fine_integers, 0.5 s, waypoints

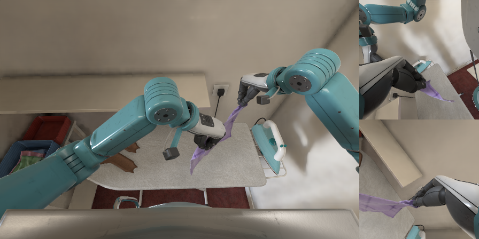R 437 -212 1302, 0 0 -100, 95 30 0, 0, tips 16 45 125, 23 52 126, 5 48 126. L 290 -75 1282, 0 0 -100, -19 98 0, 0, tips 15 -40 124, 21 -48 125, 5 -46 125. Base. Head 0 54. Camera 84 0 1699, 58 0 -81, 0 -100 0
43722,-21175,130240,18559,25317,13,0,1588,4502,12511,2270,5244,12634,459,4783,12599,29006,-7541,128249,-2996,31228,-53,0,1532,-3982,12446,2131,-4780,12485,532,-4564,12499,0,0,0,-13,9503

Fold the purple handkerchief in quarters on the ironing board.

43421,-21177,129540,18449,25397,12,58,1940,7963,10814,1795,2743,11402,496,3650,11851,29792,-7243,128549,-3414,31272,-40,0,1906,-7093,10905,1765,-2651,11343,569,-3614,11886,-2,0,0,-13,9503
